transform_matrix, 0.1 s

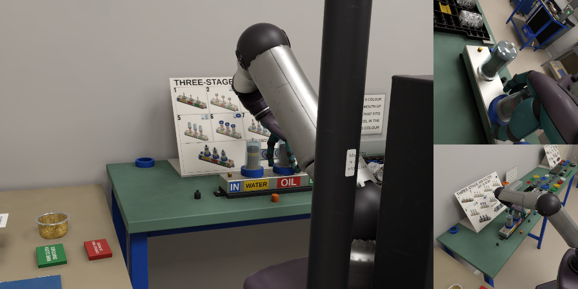R 525 -156 67, 1 -1 -100, -81 -59 0, 65, tips 15 7 124, 21 87 125, 4 87 125, -13 87 122, -27 85 110. Base. Camera -508 519 409, 88 -41 -23, -41 -91 2
matrix: 0.593 -0.805 0.008 0.525 -0.805 -0.593 -0.010 -0.156 0.013 -0.001 -1.000 0.067; gripper: 0.065; thumb: 0.015 0.007 0.124; index: 0.021 0.087 0.125; middle: 0.004 0.087 0.125; ring: -0.013 0.087 0.122; little: -0.027 0.085 0.110
base: 0.000 0.000 0.000

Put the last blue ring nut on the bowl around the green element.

matrix: 0.593 -0.805 0.009 0.525 -0.805 -0.593 -0.010 -0.156 0.013 -0.001 -1.000 0.077; index: 0.022 0.087 0.126; middle: 0.004 0.087 0.126; ring: -0.013 0.088 0.122; little: -0.028 0.089 0.110
